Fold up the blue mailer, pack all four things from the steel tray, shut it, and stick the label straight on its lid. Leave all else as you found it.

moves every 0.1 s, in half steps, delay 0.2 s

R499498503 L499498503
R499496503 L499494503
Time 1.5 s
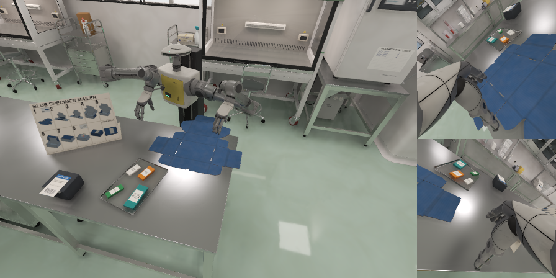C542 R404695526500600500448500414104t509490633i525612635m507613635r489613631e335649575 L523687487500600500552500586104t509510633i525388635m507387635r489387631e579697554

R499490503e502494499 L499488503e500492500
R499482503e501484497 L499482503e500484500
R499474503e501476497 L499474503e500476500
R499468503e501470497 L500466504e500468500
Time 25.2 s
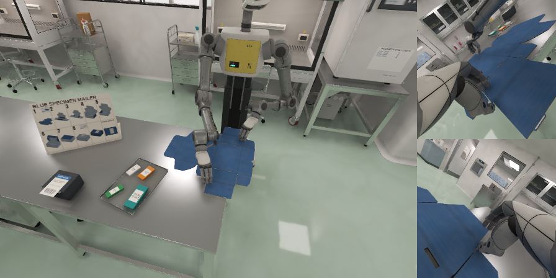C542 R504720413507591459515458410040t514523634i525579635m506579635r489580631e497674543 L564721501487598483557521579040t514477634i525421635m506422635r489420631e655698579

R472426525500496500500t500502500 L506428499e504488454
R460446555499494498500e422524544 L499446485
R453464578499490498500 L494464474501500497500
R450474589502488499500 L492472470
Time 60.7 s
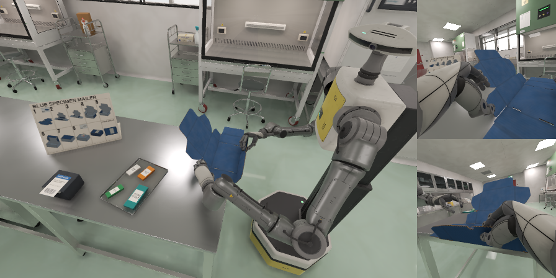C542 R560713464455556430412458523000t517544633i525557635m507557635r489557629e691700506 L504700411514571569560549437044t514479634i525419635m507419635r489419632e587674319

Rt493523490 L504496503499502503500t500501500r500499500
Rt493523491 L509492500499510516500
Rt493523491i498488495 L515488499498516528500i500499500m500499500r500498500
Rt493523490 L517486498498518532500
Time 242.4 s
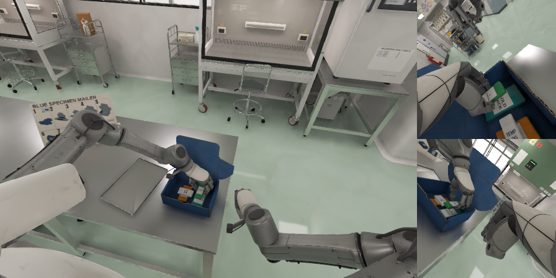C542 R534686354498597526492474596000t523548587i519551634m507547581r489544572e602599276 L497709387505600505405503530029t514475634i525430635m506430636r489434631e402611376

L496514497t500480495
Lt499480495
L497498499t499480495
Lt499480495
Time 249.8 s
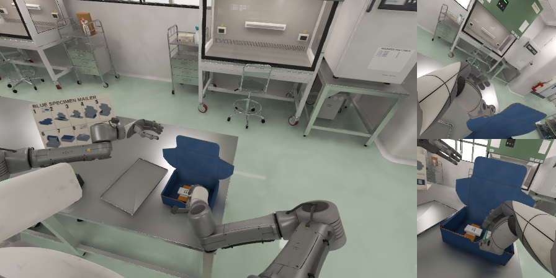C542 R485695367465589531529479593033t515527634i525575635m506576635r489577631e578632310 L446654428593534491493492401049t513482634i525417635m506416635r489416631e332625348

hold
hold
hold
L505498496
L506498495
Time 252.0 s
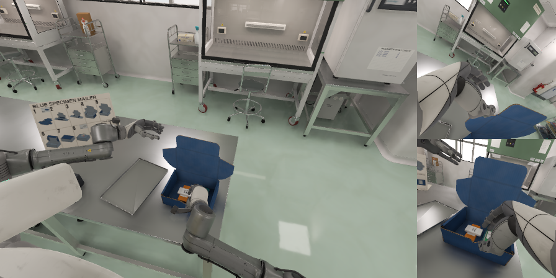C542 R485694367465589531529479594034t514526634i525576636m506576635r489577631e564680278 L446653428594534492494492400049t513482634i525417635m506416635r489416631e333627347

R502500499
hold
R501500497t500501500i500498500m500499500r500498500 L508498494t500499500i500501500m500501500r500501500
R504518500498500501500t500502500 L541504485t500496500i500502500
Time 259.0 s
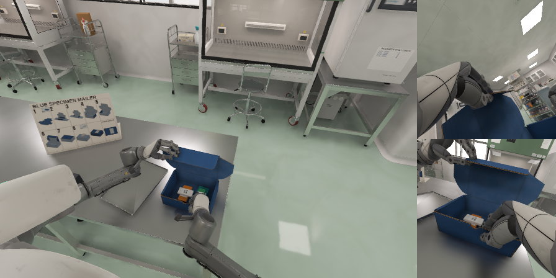C542 R486710368465589530528480594000t517543634i525556635m509556635r489556631e560686269 L466671408594532493467594493001t517457633i524443635m507436637r489433632e365671343

R501498497t501526488m496488493 L501480497452482507500t502476489
Rt501526488r500495498 L502478499454482506500t502476489
Rt501526488 L502478499458484505500t502476489
Rt501526489m499489494 L502486499473490504500t502476489
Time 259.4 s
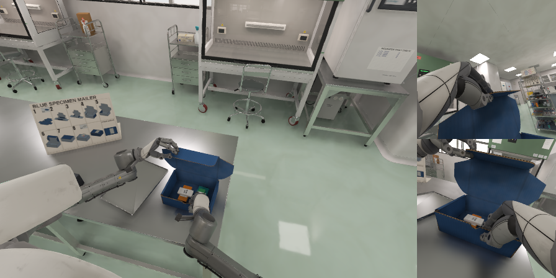C542 R486710368465589530527480594000t517542634i524557635m509556635r489555631e561686269 L466666407594534492466585459000t517457633i524444634m507438637r489434632e356671337

Rt501526489 Lt502476489i498513494m500511495
Rt501526489 Lt502476489
Rt501526489i498490496m498488494 Lt502476489
Rt500520492i499493497m498491495r500496498 L501502497500498500500t502481492i497510496m499508496r500502499
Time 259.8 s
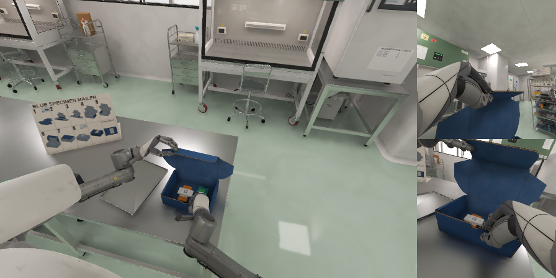C542 R486710368465589530527480594000t517543634i524557635m507556635r489555631e561686269 L466663408594534492468574441000t517456633i525444634m507439637r489436631e352669336

Rt500507498i500497499m500497498r500499499 Lt500494498i499503499m499503499r500501500
Rt500499500i500501500m502500500r500501500 Lt500501500i500499500m500499500r500499500
Rm501501500
Ri500501500m501501500r500501500 Li500499500m500499500r500499500
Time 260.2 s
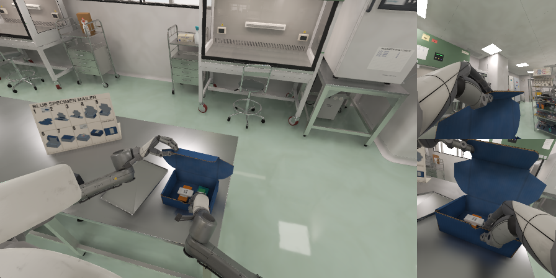C542 R486710368465589530527480594000t517542634i525557635m506556635r489556631e561686269 L466663408594534493469575441000t517457633i525443635m507439637r489436631e352670336

Rt500500499i500501500r500501500 Lt500501500r500499500
Rt500498500i500503500m501503500r500503500 Lt500503500i500497500m500497500r500497500
Rt499493500i500506500m500509499r500508500 Lt499508500i500492500m500493499r500493500
Rt498490500i500510500m499511500r500510500 Lt498510500i500487500m499490498r500491500
Rt498489500i500512500m499512500r500513500 Lt498511501i500486500m499492499r500491500
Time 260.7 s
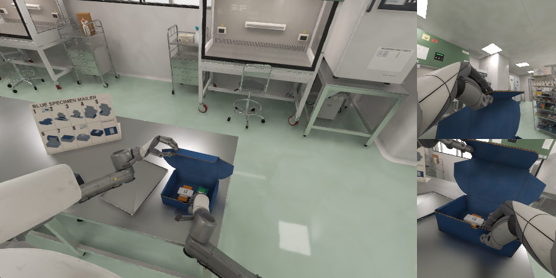C542 R486710368465589530528480594003t517540634i525560635m508558635r489558631e560686269 L466663408594534493468574441005t517459634i525441635m507436637r489433631e352670336

Rt499493500r500510500 Li500492500r500495500
Li500498500r500499500
Lt500501500r500502500
hold
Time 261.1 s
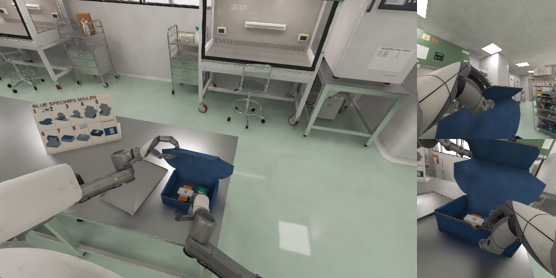C542 R486710368465589530528480594028t515528634i525572635m507572635r489572631e560686269 L466664408594534493468574441029t515471634i525426635m506426636r489423632e352670336

Lr500502500
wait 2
R500470496e507490514 L459498511e482490495
R502444495502500499500e515482522 L418498524e463478491
R517446485507496492500 L416498525e464476495
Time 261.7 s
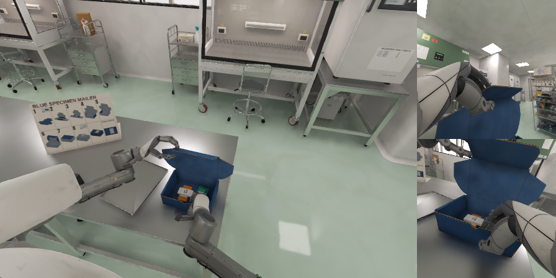C542 R486710368465589530528480594030t515527634i525573635m507573635r489575631e560686269 L466664408594534493468574441030t515472634i525426635m506426636r489426631e352670336

R537462475513492485500 L437500521
R553476468517488481500 L458502518
R565482464520486477500 L468500517
R569486463521484474500e563458443 L471500518
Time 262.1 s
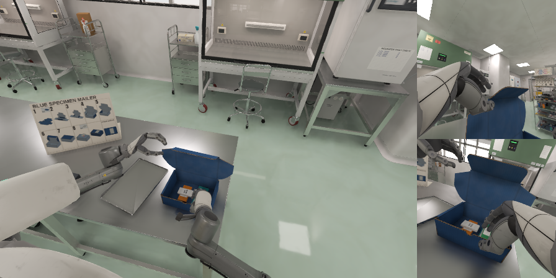C542 R490700366469589533524473593030t515527634i525573635m507573635r489575631e566682269 L450664413594534493468574441030t515472634i525426635m506426636r489426631e345666334

R567486463523484473500e562454439 L470502517
R566486462524484475500e554454432 L468502517
R565486464522486476500e548454428 L468502517498500501500
R561488470518488482500e538458435 L474502515496498500500
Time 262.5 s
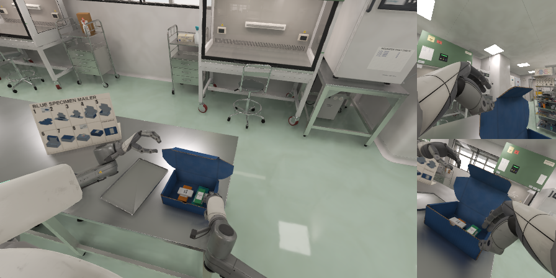C542 R505696359482588545507456589030t515527634i525573635m507573635r489575631e579673256 L443665417594534493468574441030t515472634i525426635m506426636r489426631e343663335

R557490484514492491500i500501500m500501500e528466447 L479506512493496499500t500501500i500499501r500499500
R546490507504500509500e516480472 L487510511487494500500
R534488528497506526500t500499500m500501500r500501500e505492497 L495512507479490501500m500499499
R530488539494508534500e502498508 L498514505476488501500
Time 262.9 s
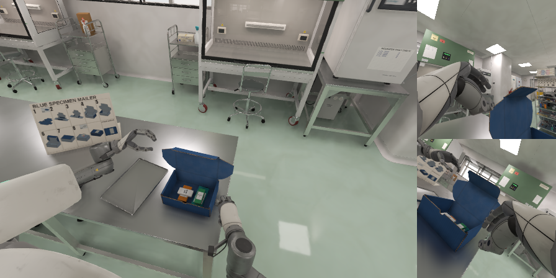C542 R518693353488583555492444583030t515527634i525574635m507573635r489575631e588664242 L437666421594534493469572438030t515472634i525426635m506426636r489426631e342661336

R528488540495510536500i500501500m500501500e499502512 L500512504475488499500t500501500m500499500
R529488537492510535500e497504512 L502512504475490499500
R528488535492510535500t500499500m500501500r500501500e498504514 L499512503476490501500t500501500i500499500m500499500r500499500
R526490536494510534500e497504517 L499512503476488501500
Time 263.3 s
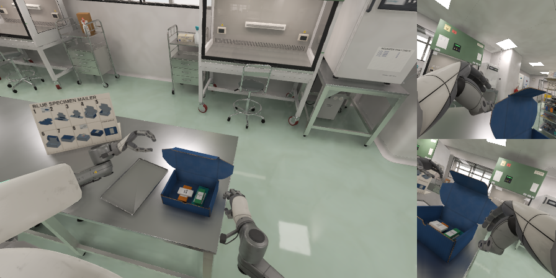C542 R524691361472580553509447584032t515526634i525575635m507575635r489575631e589663243 L437669423594532494475560424032t515473634i525425636m506425635r489425632e340661334

R527490538494510534500t500499500i500501500m500501500 L500512504476488501500t500501500
R527488538494510534500 L500512504476488501500
R526488536492510535500t500499500m500501500r500501500 L500512504476488501500t500501500i500499500m500499500r500499500
R526490536492510535500 L499512503476490501500
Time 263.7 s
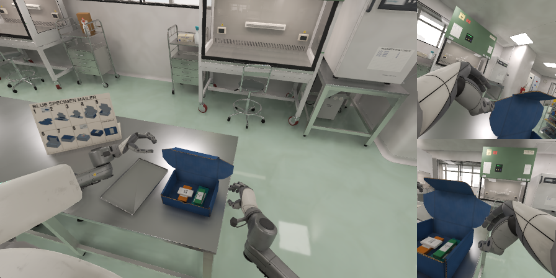C542 R530689370455574551528458586034t514526634i525576635m507576635r489576631e589663246 L437672425595531496481544412034t514474634i525424636m506424635r489424632e338661333

R526490536494510534500t500499500i500501500m500501500r500501500 L499510503476490501500t500501500
R526490536494510534500t500499500 L500510504476488501500i500499500r500499500
R526490536491510533500t500499500i500501500m500501500r500501500 L500512504475488499500t500501500m500499500
R526490536491510533500t500499500 L498512505476490501500t500501500
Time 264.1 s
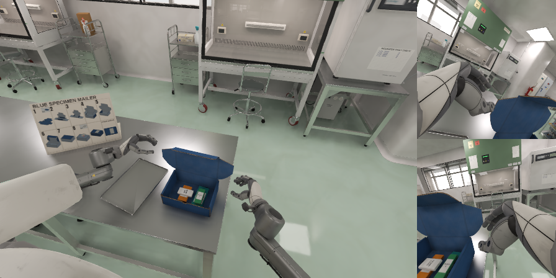C542 R535686378440562551544472586035t514525634i525576635m507577635r489577631e588664250 L436675426595531498489527404035t514475634i525424636m506423635r489423632e336659332

R525490539494510534500t500499500i500501500 L498512505476490501500r500499500
R525490537494512534500 L499512503476488501500t500501500i499499500
R524490535494510534500t500499500i500501500m500501500r500501500 L499512503476488501500t500501500m500499500
R525492534491510533500 L500512504476490501500t500501500
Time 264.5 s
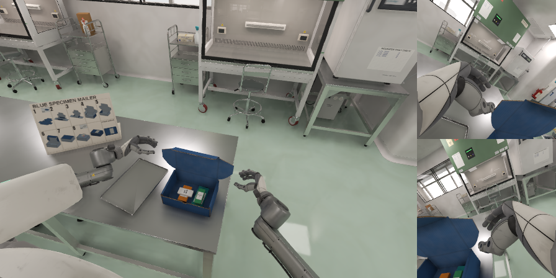C542 R540684387429548552554491583037t514524634i525578635m507578635r489578631e587664255 L436678428595530499497508400037t514476634i525423636m506422635r489422632e335656334

R525492533492510530500 L500510504478490500500
R514494520496506520500 L500506500487494500500
L499500498496498502500
hold
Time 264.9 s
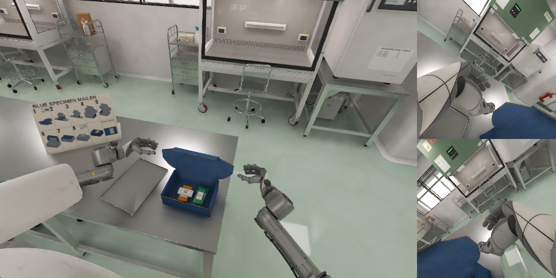C542 R545682395423532555560510579039t514523634i525578635m507578635r489579631e587664261 L436681429596530502505490401039t514477634i524422636m506421635r489421632e334653336

hold
R481498502502500499500i500499500r500499500 L521496488502498499500m500501500
R461498507504500498500t500501500m500499500e477524518 L539498479504494498500t500499500i500501500r500501500
R453498509505500497500t500503500e471530518 L544498476506494499500
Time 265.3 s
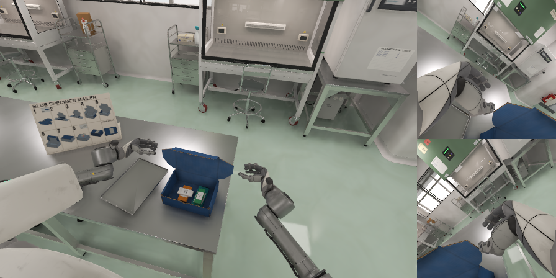C542 R546681396422530555560512579039t514523634i525578635m507579635r489579631e586664261 L436681429595530502506488401039t514477634i524422636m506421635r489421632e334652336

R452498507507498497500t501508499i500497500m500497500r500498500 L544498476508494498500t500498500i500502499m500501500r500502500
R452498507508498498500t499500500i500501500m499500500 L545498474505494497500t500496499i500503499
R457498507506498499500t500505499i500497499m500498499 L542498476505494497500t500499500i501501500m500501500
R473500504t499497500i500500501m500499500 L524498486m500501500
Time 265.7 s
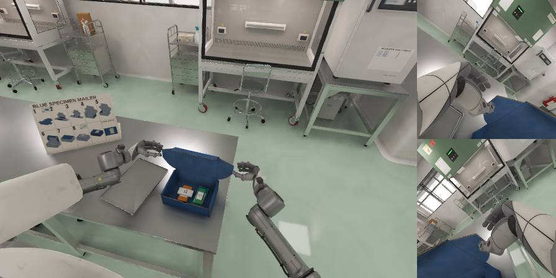C542 R536681398422529556560508580034t515527634i525577635m507577635r489578631e581670264 L445681425595530507510492401037t514476634i524423636m506422635r489423632e340663332

Ri500500501m500499500 L508498494i500499500
Rt499497501m500501501 L501498497
hold
Ri500497499m500498500r500498500 Lt500498500i500501500m500501500r500502500
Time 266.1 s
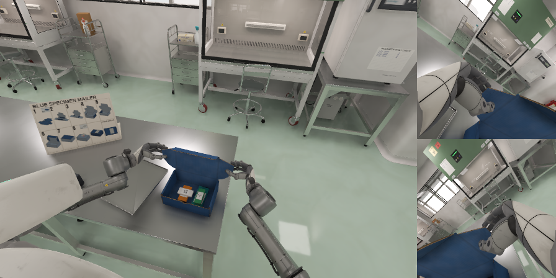C542 R531681400422528556559506580033t515527634i525576636m507576635r489577631e576674266 L451681423595528511513494401035t514475634i525424635m506424635r489423632e345670329

Rt501504500i500493500m500494500r500495500 Lt501495500i500504500m500505500r500506500
R499498498t501506500i500494500r500495500 Lt501495500
Ri500495500m500495500r500495500 Lt501495500i500504500m500505500r500506500
Rt501504500i500494500m500494500r500495500 Lt501496500i500504500m500505500r500506500
Rt501504500i500494500m500494500r500495500 Lt501496500i500504500m500505500r500506500
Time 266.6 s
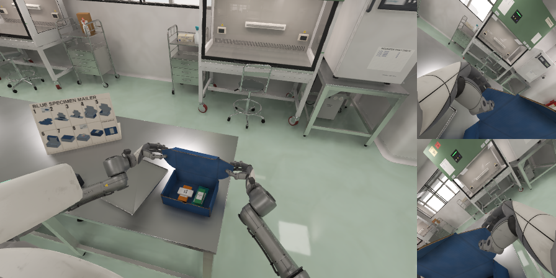C542 R531681400422528556559506580026t515529634i525571636m507571636r489572631e576674266 L451681422595528511513494401027t515471634i525427635m506428635r489428632e345670329

Rt501504500i500494500m500494500r500495500 Lt501496500i500504500m500505500r499506500
Rt501504500i500494500m500494500r500495500 Lt501496500i500504500m500505500r499506500
Rt501504500i500494500m500494500r500495500 Lt501496500i500504500m500505500r500506500
Rt501504500i500494500m500494500r500494500 Lt501496500i500505500m500505500r500506499
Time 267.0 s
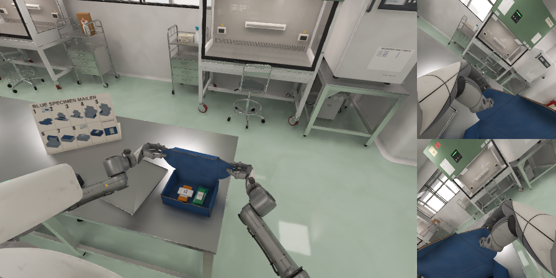C542 R530681400422528556559506580014t516534634i525564636m507564636r489566632e576674266 L451681422595528511513494401016t516466634i525432635m506434635r489436632e345670329

Rt501505500i500495499m500494499r500494500 Lt501496500i500505500m500505500r500501499
Rt501505500r500494500 Lt500501500i500505500m500505500
Rt500504499i499497499m500498499r500498499 Li500505500m500505500
Rt501512496i498494498m500497498r500497499 Li500505500
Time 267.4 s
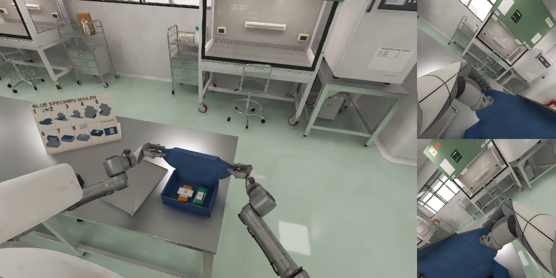C542 R530681400422528556559506580002t516538635i525556636m507557636r489559632e576674266 L451681423595528511513494401006t517462634i525438635m506440635r488440632e345670329

Rt502520492i498490496m499495497r500496498 Lt500498500i500501500m500501500
Rt502521492i498489496m499494497 Lt501490497i499503498m500502498
Rt502521492i498488495m499493497 Lt502482494i498506496m500504497r500502499
Rt502520492 Lt502480492i498509496m500507496r500503499
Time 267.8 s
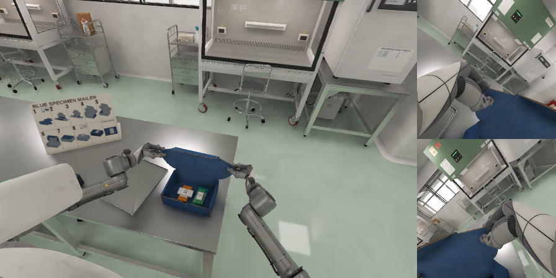C542 R530681400422528556559506580000t517540634i524554635m507556635r489558632e576674266 L451681423595528511513494401003t516463634i525443636m506444636r488440631e345670329

Rt502521492 Lt501482493
Rt502521492 Lt501483494
Rt502521491 Lt501483494
Rt502521491 Lt501482493
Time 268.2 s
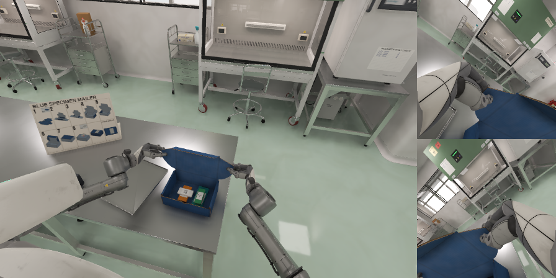C542 R530681400422528556559506580000t517540634i526554635m506555635r489557631e576674266 L451681422595528511513494401000t517459633i524444634m507443635r488440631e345670329

Rt502521491 Lt501482493r501503499
Rt502521492 Lt501482493
Rt502521492 Lt501482493r500503499
R497498495500508500500t502521492 L499498494500492500500t501482493
R492498488502522499500t501521492 L499496489501482502500t501483493e525540473
R491496482501532497500t501521492 L500496482503474501500t501483493e538554459
R490498483501534497500t501521492 L500498482503470501500t500483494e549562454
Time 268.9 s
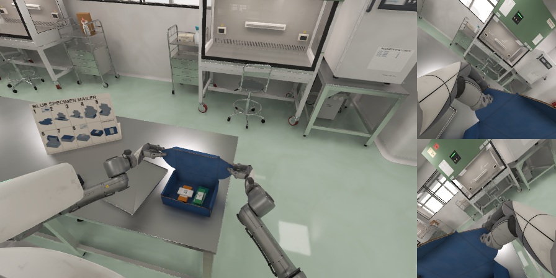C542 R530681400424528559563506578000t517540634i526554635m506555635r489557631e575676266 L451681422595529514517494402000t517459633i524444634m507443635r488441631e346672328

R488498484501534497500t501521492m500495497 L502498481501470502500t500483494r500504498
R487498482502536499500t501521492 L505498478500470500500t500483494
R481498478502536499500t501521492e390550493 L506498471502468499500t500483493
R474498475499536498500t501521492m500495498 L509498464502468499500t500483493
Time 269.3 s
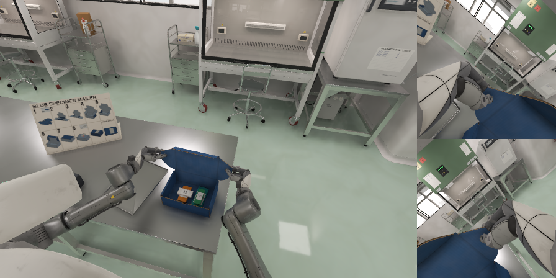C542 R529681397442530576580504560000t517540634i526554635m506555635r489557632e556690261 L450681419589530534537496407000t517459633i524444634m507443635r488440631e354684318

R465498473500536500500t501521492e393534498 L518496458500468500500t500483493
R452498474500534500500t501521492e403524502 L529496455501468502500t500483494m499508496
R442498481499532498500t501520492m500494497e422514513 L540498454501470502500t500484494r501503499
R438498492501528497500t501520492i496487494e437506526 L552498460500472500500t500484494r500501500e591524472
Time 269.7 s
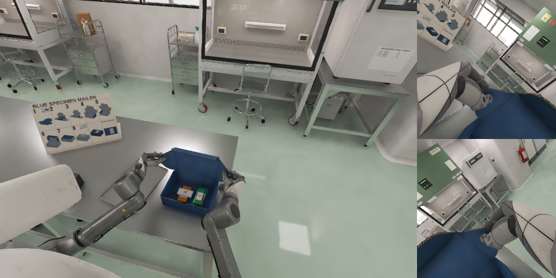C542 R524681392464530588593503537000t517541634i526554635m506556635r489557631e534700259 L451681413578530555559497419000t517458633i524444634m507443635r488441630e369695306

R438500505502524499500t501520492e453498536 L557500470500476500500t500484494m499506497e572510498
R437500517500518500500t501520492m499496498e468492549 L562500481500482500500t500483494e557500521
R449500518500512500500t501521492m499496499e483492544 L553500490500488500500t500481493e541496525
R467500514t501521492m499494498 L535500494t500481493i499510496m499507498
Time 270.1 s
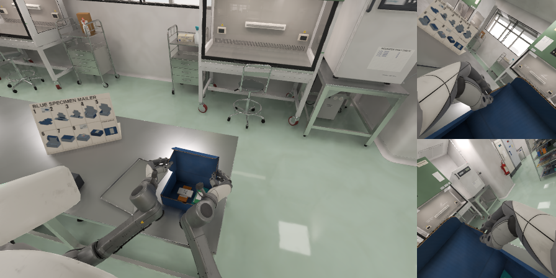C542 R514680390484530594599502516000t517539634i526556636m507556635r489554630e520701263 L460680406564531570574498433001t517460634i524443635m507443635r488443630e387700300

Rt502521492i495484494m499490496 Lt500481493m499511496
Rt502522492 Lt500481493
Rt502522492m499489495 Lt500481493
R494500501500490500500t502522492 L508500498501510497500t500481493
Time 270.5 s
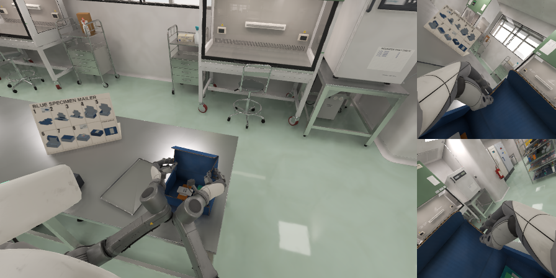C542 R510680392490530595600502509004t517539634i526559637m506559637r489554630e517700268 L464680405560531574578498438007t517461634i525438636m507438637r488443630e393700303

R515500490500482500500t502522491e553500481 L484500499501518497500t500481493
R537500480501474502500t502521492e590496466 L460500504499526498500t500482493i498516494m499513495
R552500484499470503500t502519493e600490463 L451500514500530500500t500483494m499513494
R554498492498474501500t501518493i496484493e588484471 L455498522502526499500t499485495
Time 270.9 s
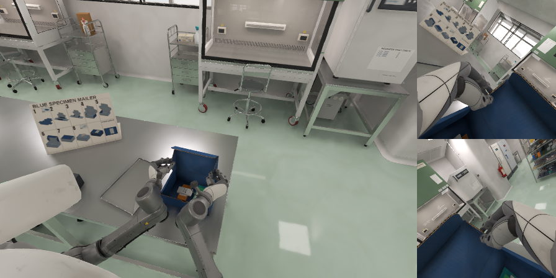C542 R513680390484530594599502516000t517542633i526558637m506557636r489554630e521700267 L460680406564530570574497433002t517458634i525440636m507440637r488443630e389700302

R534498497500486500500t501518493r500499500 L472496516500516500500t499485494i497511495m499508496
Rt501518493i497487494r500498499 L489496505500506500500t499484494i497511495m499509496
R501498497500498500500t501518493r500497499 Lt499484494
Rt500518493 Lt499484494r500501500
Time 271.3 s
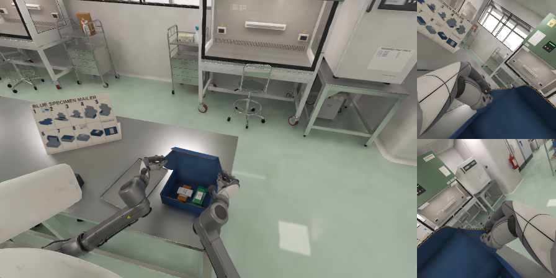C542 R521681389471530591596503529000t517542634i525555636m506556636r489556631e538698260 L453681409574531560564497423000t517457633i524443635m506443636r488443630e372696305

Rt500518493 Lt499484494
Rt500513496i498491497m500495497r500498499 Lt499489496i499508497m500506497
Rt500504499i499497499m500498499r500499500 Lt500497499i500502499m500502499
R501498497t500499500i499500500m500501500r500501500 Lt500501500i500499500m500499500r500499500
Ri500501500
Rm500501500r500501500 L501498497i500499500m500499500r500498500
Rt500500499i500501500m500501500r500502500 Lt500501500r500498500
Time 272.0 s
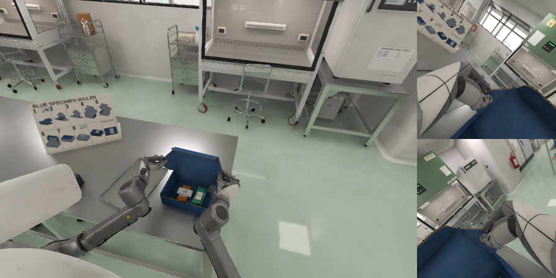C542 R521680389470530591595503530001t517540634i525557636m506557636r489556631e538698260 L453680409574530560564497423001t517459634i524442635m507442636r488442630e371696305

Rt500497499i500503499m500503499r500504500 Lt500503500i500497500m500497500r500496500
Rt499492500i500510499m500508499r500509500 Lt499508500i500493500m500491499r500492500
Rt498489501i500512500m500512500r500510500 Lt498511500i500489500m500488499r500489501
Ri500510500m500510500r500510500 Lt499508500
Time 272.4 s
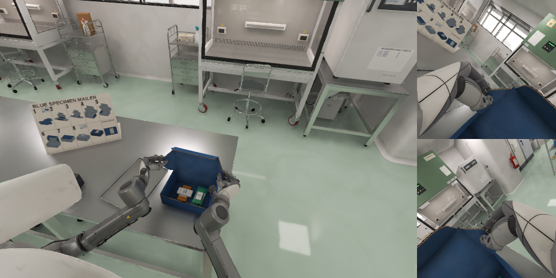C542 R521680389470530591595503530005t517538633i525559636m506559635r489560631e538698260 L453680409574530560564497423006t517461633i524439635m507439636r488439630e372696305

Lt499503501
Rt500499500 Li501498501
Rt500501500
hold
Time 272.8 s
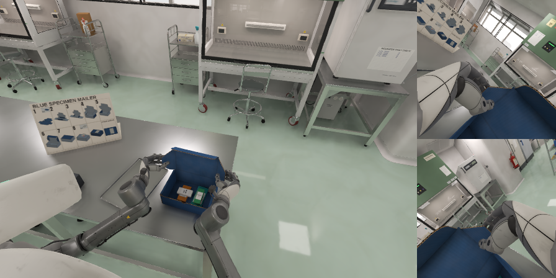C542 R521680389470530591595503530026t515529634i525571635m506571635r489571631e538698260 L453680409574530560564497423025t515470634i524429635m507429635r488429631e372696305

Lr500499500
Rt500501500
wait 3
L499500498
hold
hold
R502498490 L493498495
R519496457500496500500 L462496476500504500500
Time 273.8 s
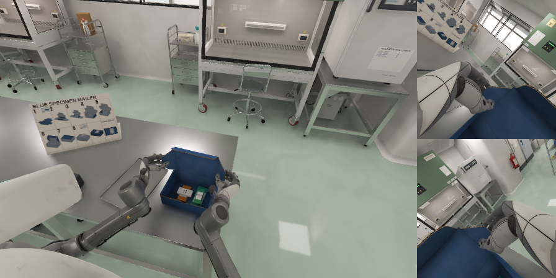C542 R521680389470530591595503530025t515530634i525571635m506571635r489572631e538698260 L453681409574530560564497423025t515470635i525429636m507429635r488428631e372696305

R540496425500490500500e556490422 L427494460500510500500e409480464
R565494428500482500500e592472415 L407496474500518500500e377458475
R580496455502476499500t500498500i500502500m500502500r500502500e613450430 L409496504500526500500t500501500e374438496
R559498489500470496500e607442464 L446498522503530505500t500502500i500498500m500498500r500498500e399432524
